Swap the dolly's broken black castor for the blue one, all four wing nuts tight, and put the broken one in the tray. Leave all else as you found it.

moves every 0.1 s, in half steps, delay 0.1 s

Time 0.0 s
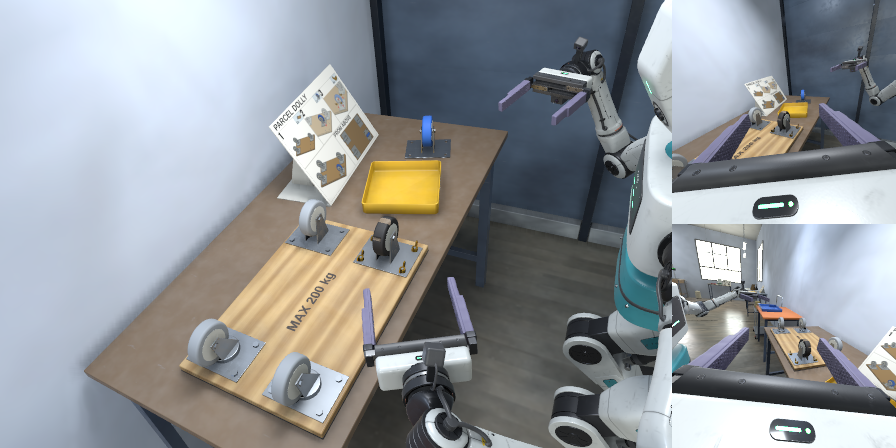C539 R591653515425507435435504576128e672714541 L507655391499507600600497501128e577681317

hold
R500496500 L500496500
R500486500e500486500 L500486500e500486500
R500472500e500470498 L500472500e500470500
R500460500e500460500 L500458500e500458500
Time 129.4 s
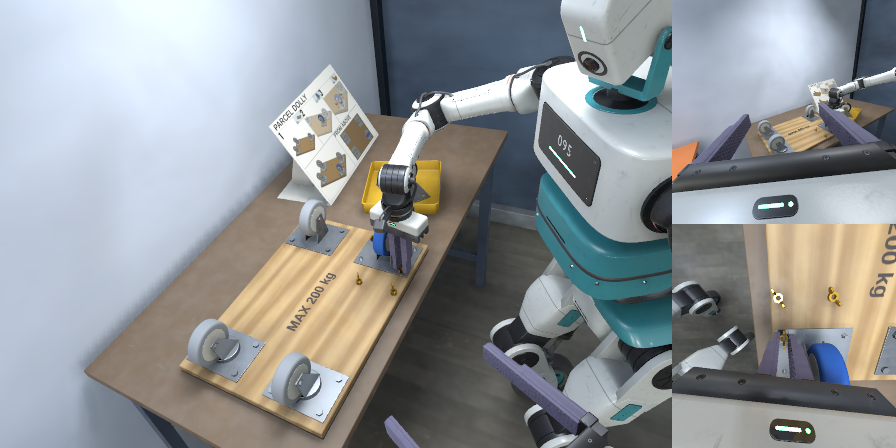C539 R509720466500600500423500564015e539654534 L510623325446507584584497554128e608649299

R494472484500480500500
R481480460500446500500
R475488442500422500500
R474490440500418500500
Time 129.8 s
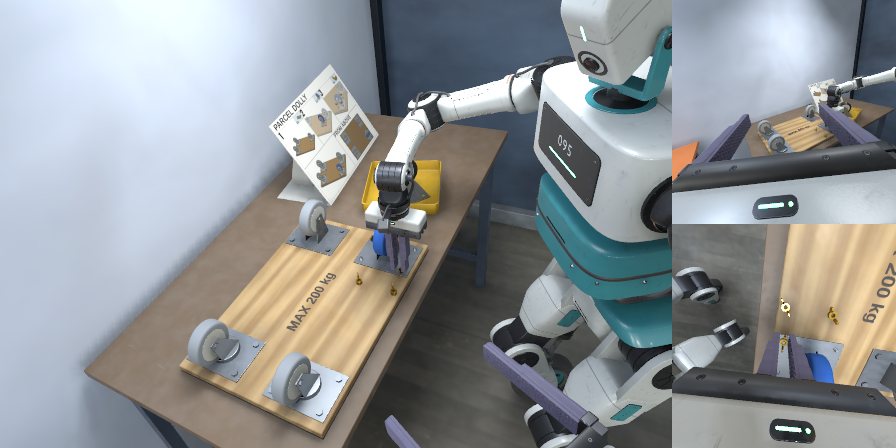C539 R506715460500600500409500541015e536652531 L510623325446507584584497554128e608648299

R478492449500430500500
R485494461500446500500
R490498475500466500500
R494498490500486502500
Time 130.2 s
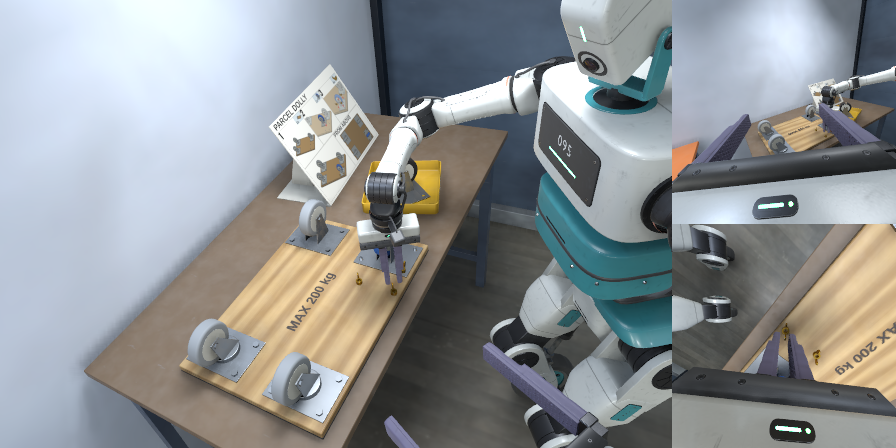C539 R502714450500600500400500494015e530649520 L510623325446507584584497554128e608648299

hold
hold
hold
R502520500
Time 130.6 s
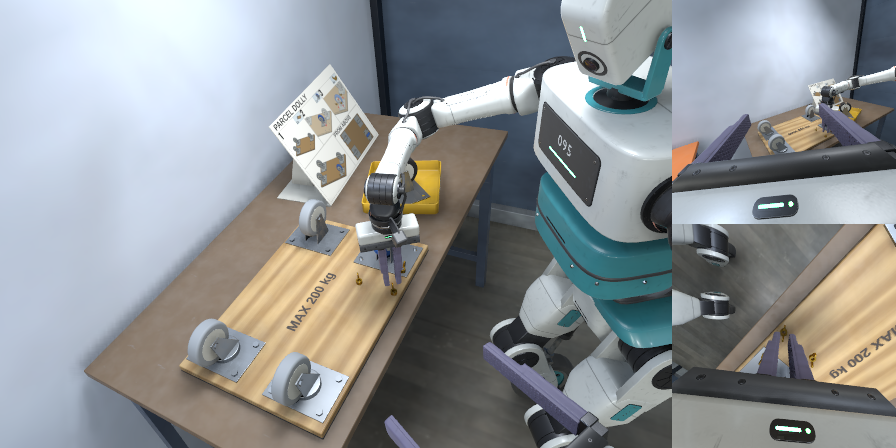C539 R502714449499600500400499491015e529649519 L510623325446507584584497554128e608648299

R502536500
R502536499
R500528498500502500500
R500516500
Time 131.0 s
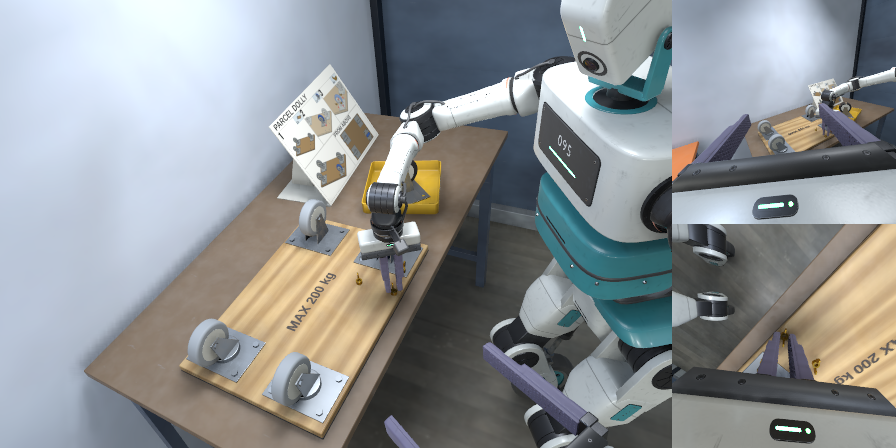C539 R502720449500600500400500491015e530652519 L510623325446507584584497554128e608648299

R500504500
hold
hold
R500500500500500500484
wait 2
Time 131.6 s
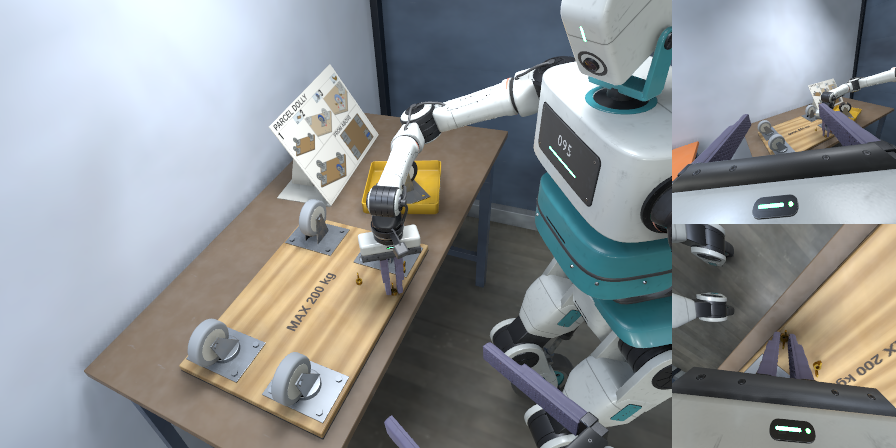C539 R502721449500600500400500492015e530652519 L510623325446507584584497554128e608648299

hold
hold
hold
R500490500
R500476500
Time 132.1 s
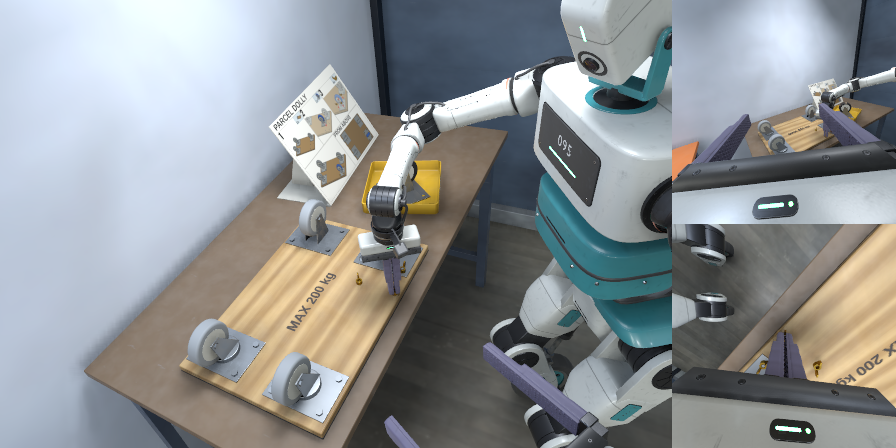C539 R502721449500600500400500492002e530652519 L510623325446507584584497554128e608649299

R509470515500508500500
R523476539500520498500
R534480560500532498500
R542482572500538500500
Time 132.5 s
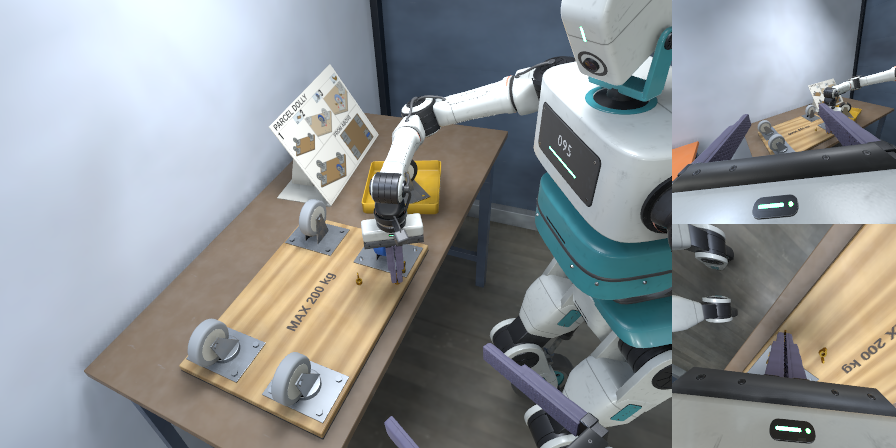C539 R505716455500600500400500502002e531650523 L510623325446507584584497554128e608649299

R543486575500540500500
R543494575500538498500
R536498571500536498500
R528502567500532498500
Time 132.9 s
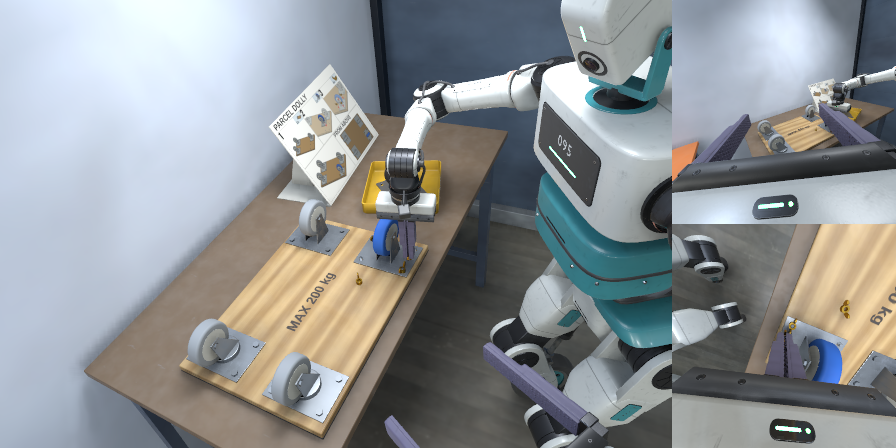C539 R515713471499600500405499531002e541649539 L510623325446507584584497554128e608649299

R519506556500526498500
R512510544500520498500
R505514528500514500500
R503516513502506500500
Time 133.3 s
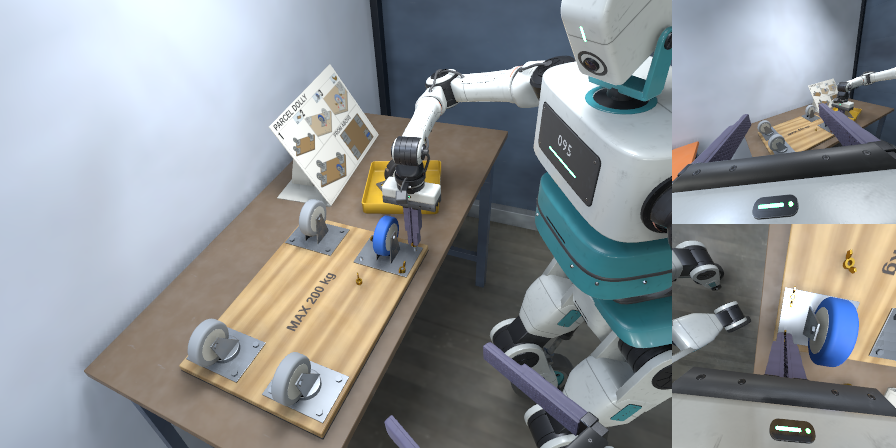C539 R519715483500600499413500549002e551647551 L510623325446507584584497554128e608649299

R501514502
hold
hold
hold
R499504498
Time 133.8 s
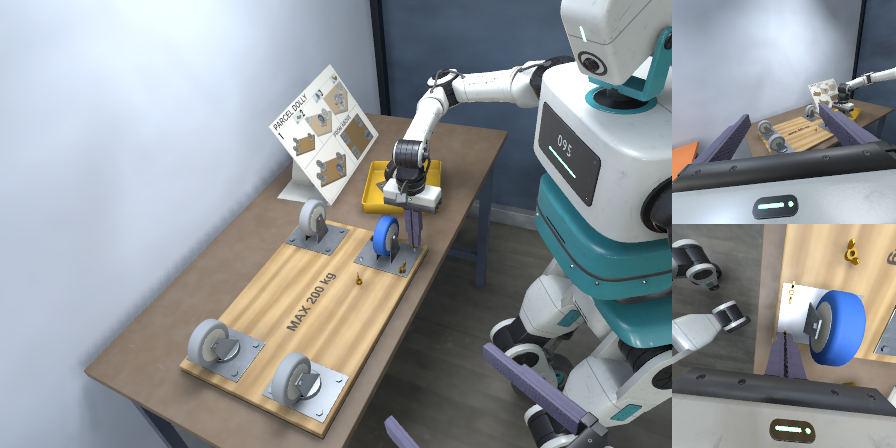C539 R519717483500600500413500550002e551648551 L510623325446507584584497554128e608649299

R499508498498500500500
R500508500
R500508502
R500508500
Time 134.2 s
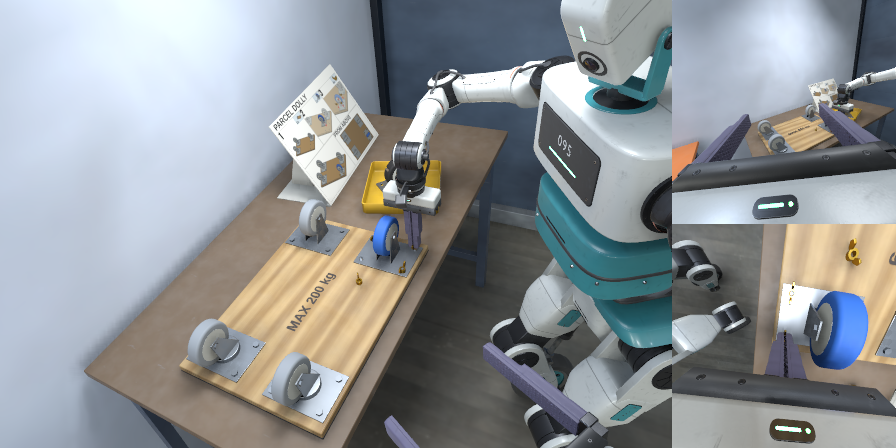C539 R519718483500600500413500549002e551648551 L510623325446507584584497554128e608648299

R500510500500508500500
R500504498500542500500
R500504498500580500500
R500504498500598500500
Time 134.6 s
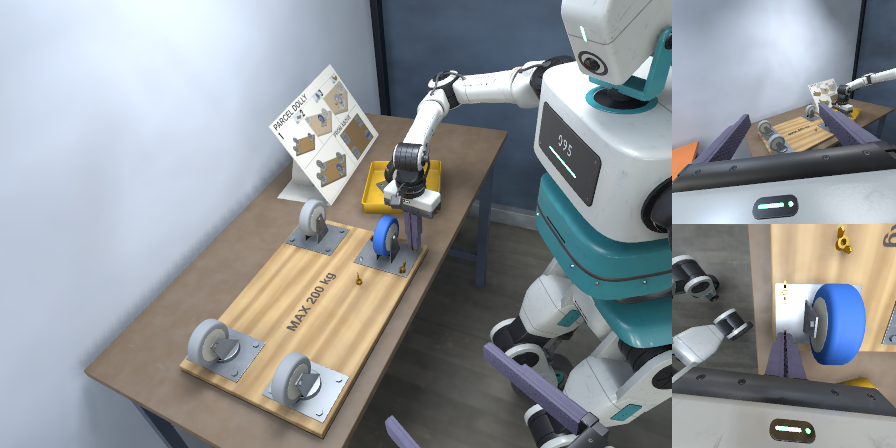C539 R519719483500600500426500567002e552649550 L510623325446507584584497554128e608648299

R500504500500602500500
R500504500500604500500
R500502500500596500500
R500502500500560500500
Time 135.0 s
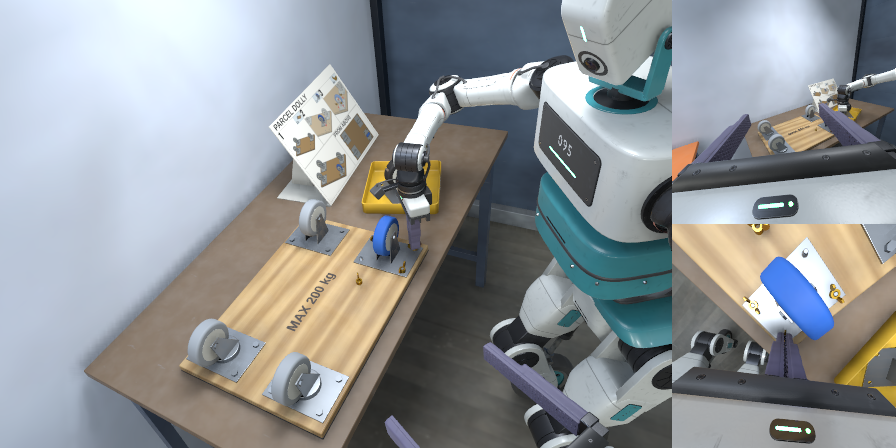C539 R519719483500600500500500600002e553653550 L510623325446507584584497554128e608649299

R500502500500522500500e500496502
hold
hold
R500502500500500500510
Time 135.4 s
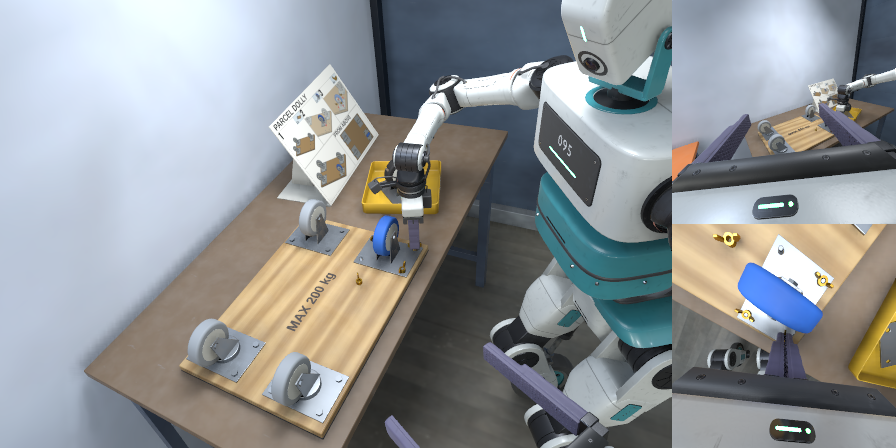C539 R519719483500600500510500600002e553652550 L510623325446507584584497554128e608648299

hold
hold
hold
R501500502
R501486502
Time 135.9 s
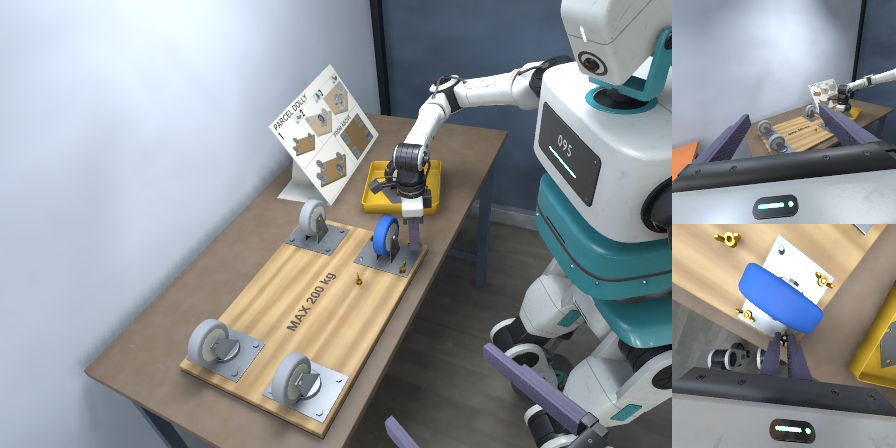C539 R519719483500600500510500600012e552652550 L510623325446507584584497554128e608648299

R500472498500494500500
R500476492500458502500
R501492486503420503500
R502498482505402503500
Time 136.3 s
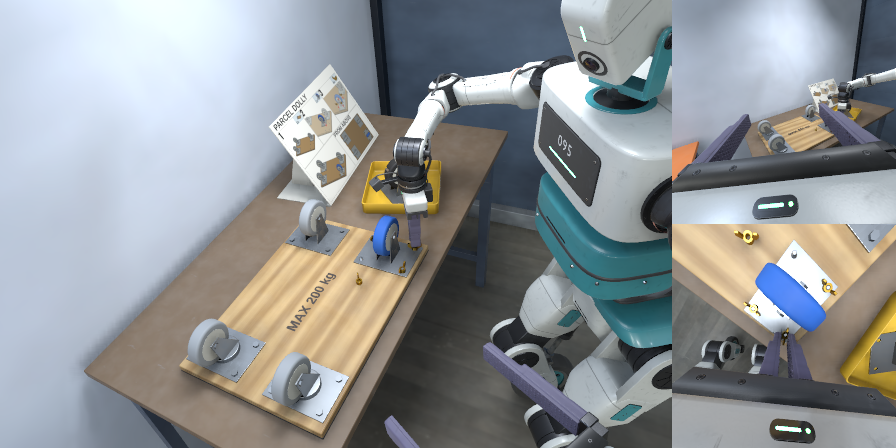C539 R519715482499600500488500599012e552651550 L510623325446507584584497554128e608648299

R503498480505400503500
R502498482505400503500
R502500484506406501500
R501500488504442501500
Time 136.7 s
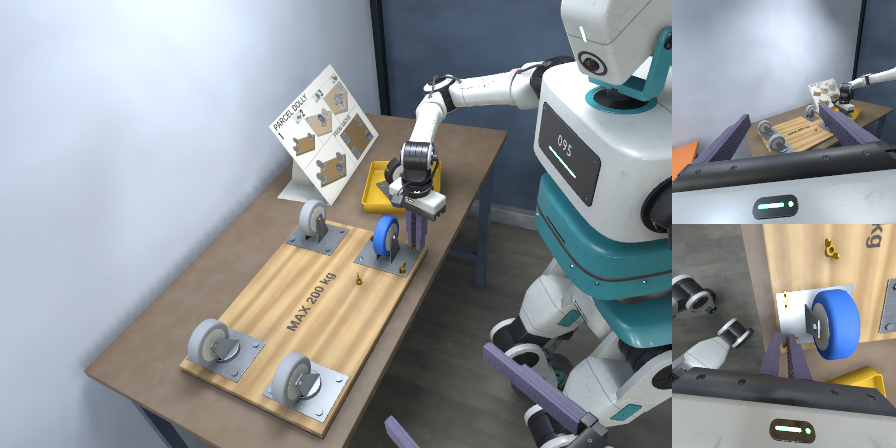C539 R520715478495600503423495564012e548650547 L510623325446507584584497554128e608648299

R499500496500480500500
hold
hold
R491516502500502500487
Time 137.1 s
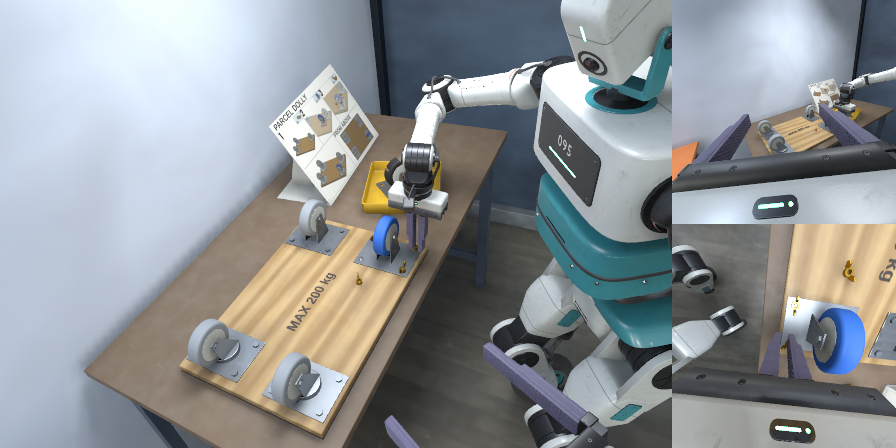C539 R519715477495600502413494550012e547650546 L510623325446507584584497554128e608648299

R480530505
R468522519
R465506532
R484500547
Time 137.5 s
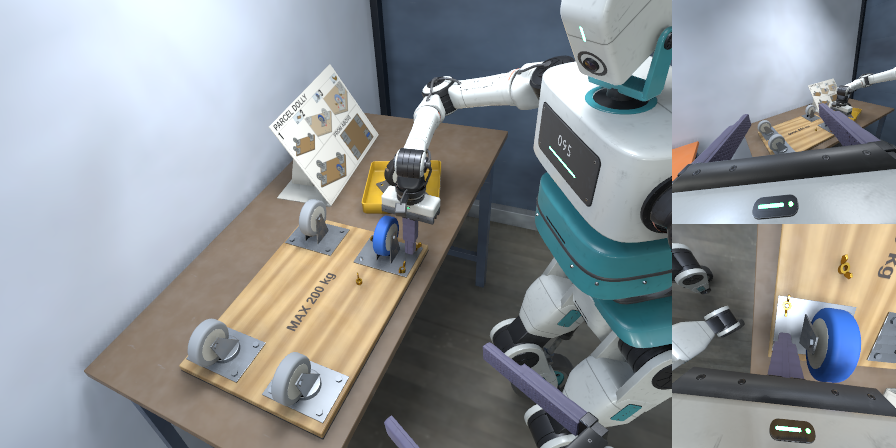C539 R514719480495600503414494550000e548651546 L510623325446507584584497554128e608648299

R507500553
R534500544502500500500
R553500520
R554500489
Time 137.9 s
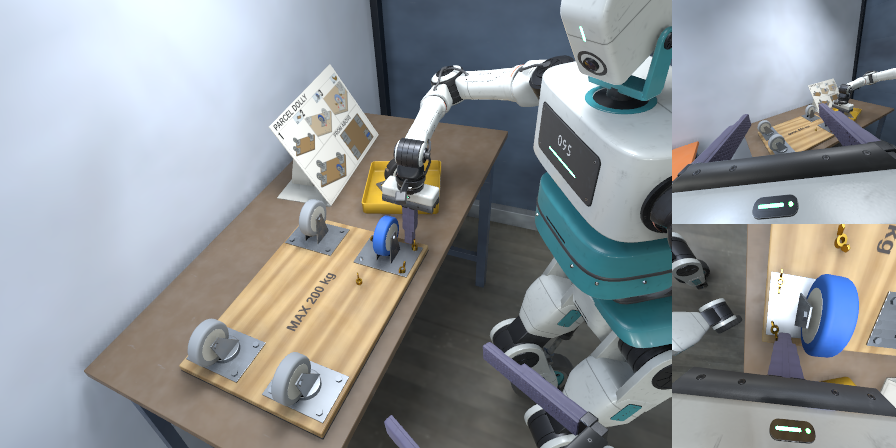C539 R518719489494600502414494550000e554647553 L510623325446507584584497554128e608648299

R546502464
R520502447e465514468
R491500444
R465498458
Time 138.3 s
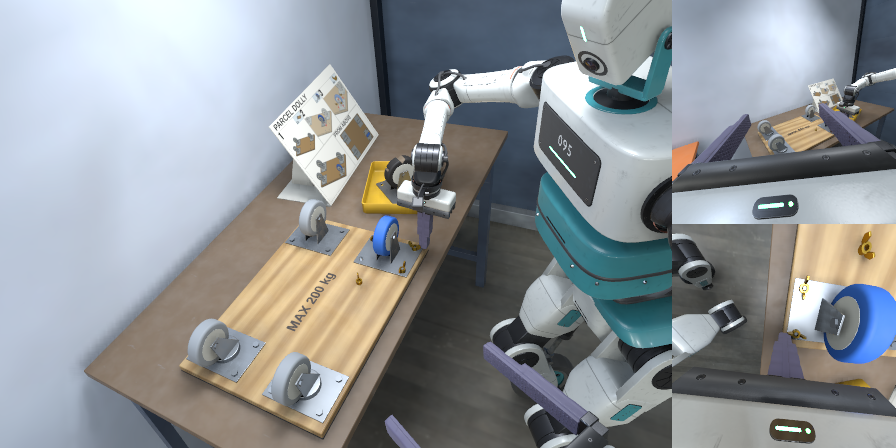C539 R524719481494600503414494550000e553649551 L510623326446507584584497554128e608649299

R448500479
R446500511
R456500536
R479500552
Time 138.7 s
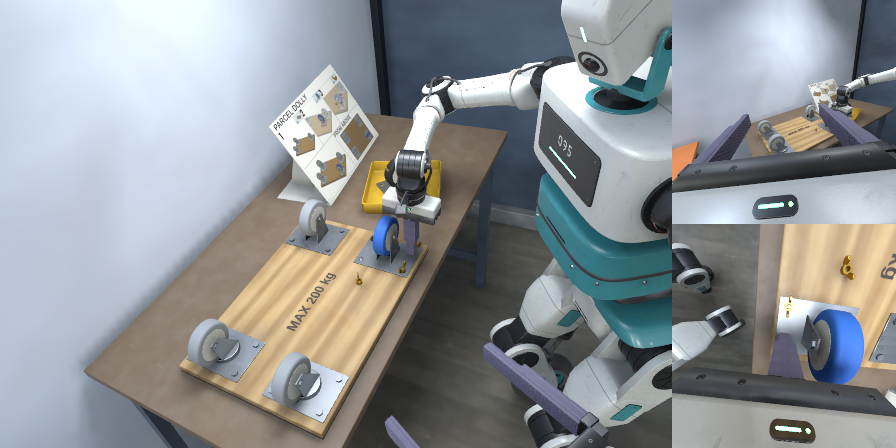C539 R515719479496600503414495550000e547650546 L510623325446507584584497554128e608649299

R509500556
R536502544
R554502522
R554502489
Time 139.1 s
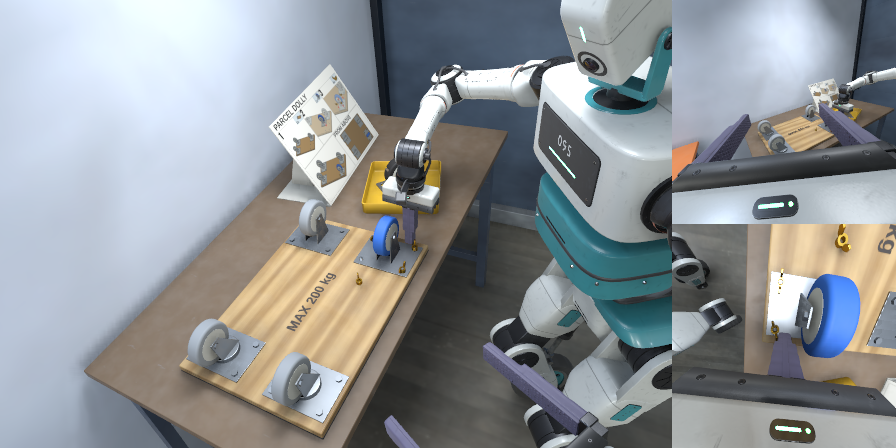C539 R518719489494600502414494550000e554647553 L510623325446507584584497554128e608649299

R544502464
R518500447
R489500444
R463500460
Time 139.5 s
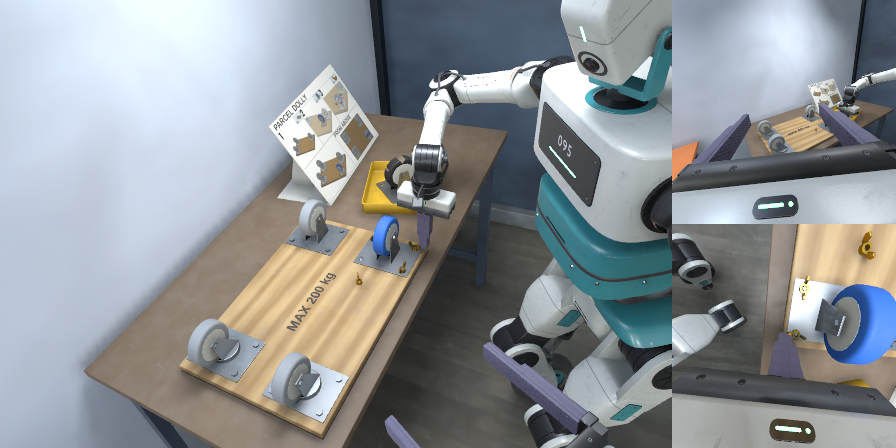C539 R524719481495600503414494550000e553649551 L510623325446507584584497554128e608649299

R447498480
R448498512
R456500536
R480500553
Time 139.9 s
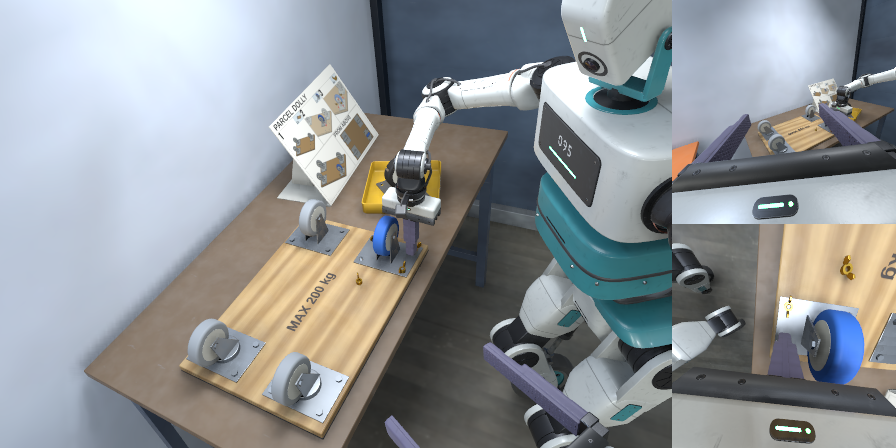C539 R515719479496600503414495550000e547651546 L510623325446507584584497554128e608649299

R511502556
R537502542
R555500520
R554500489
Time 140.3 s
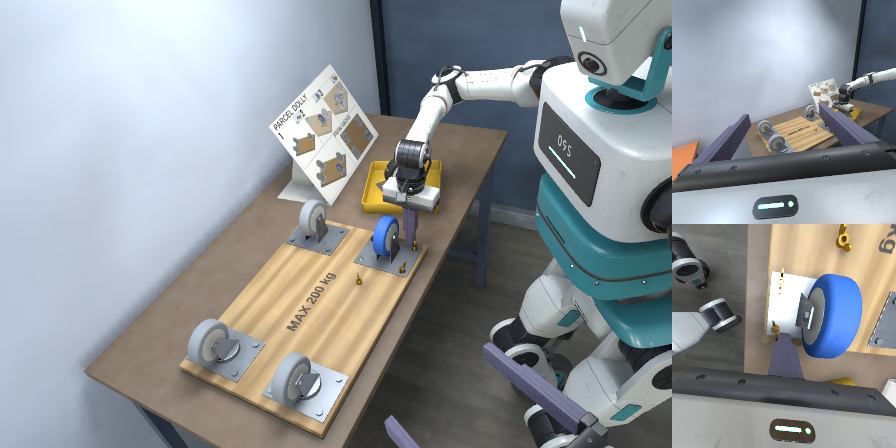C539 R518719489494600502414494550000e554648553 L510623325446507584584497554128e608649299

R544502464
R518502447
R489500444e455516456
R463500460e460506461
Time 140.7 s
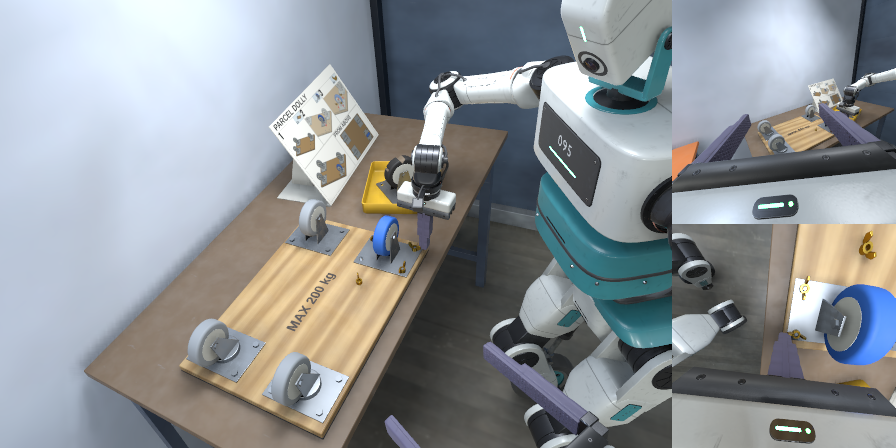C539 R524720480495600503414494550000e550651549 L510623326446507584584497554128e608649299

R447500482
R447500513
R455498538
R482500553
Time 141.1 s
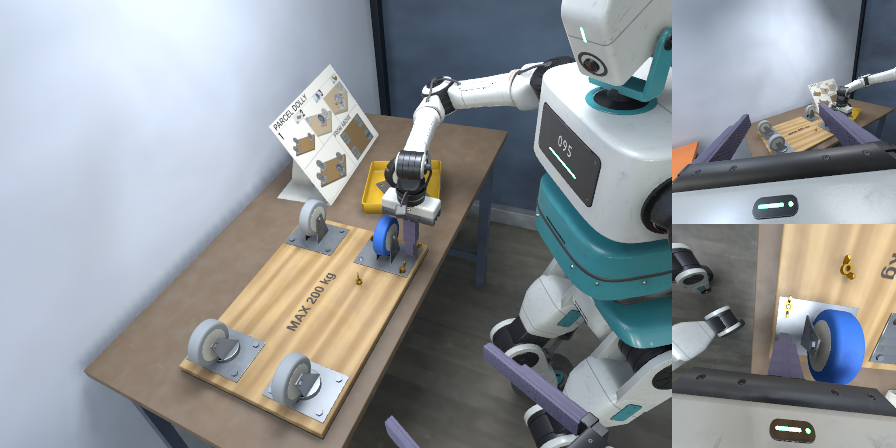C539 R514720480495600503414495550000e547651546 L510623325446507584584497554128e608649299

R513500555
R537502542
R553502518
R553502487
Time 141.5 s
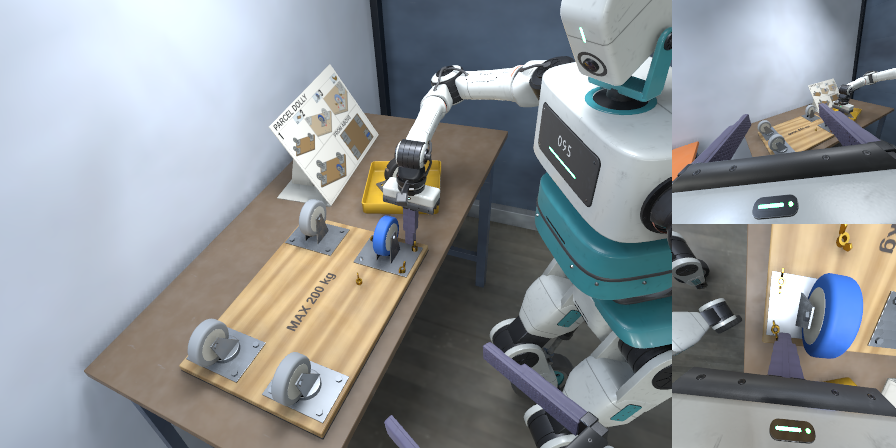C539 R518720489494600502414494550000e554647553 L510623325446507584584497554128e608649299

R545498462
R515482450
R488468450
R482474466
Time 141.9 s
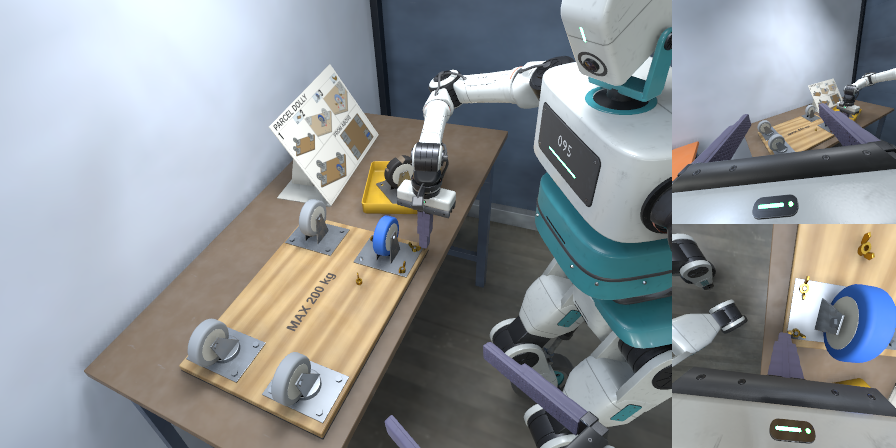C539 R524718481495600503414494550000e553649551 L510623325446507584584497554128e608649299

hold
R500498500
hold
R498500500500494500521
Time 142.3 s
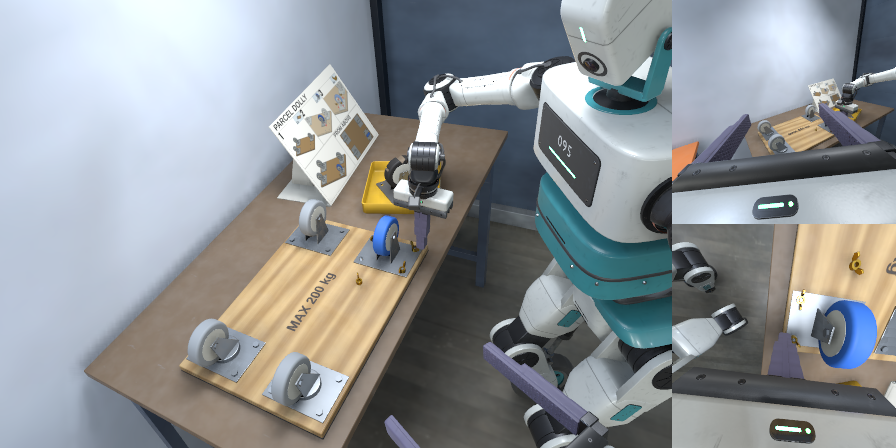C539 R523715478495600503414494550000e549650548 L510623325446507584584497554128e608649299

R495502505498466493500
R493502513497438489500
R490502516498424491500
R488502514499422498500
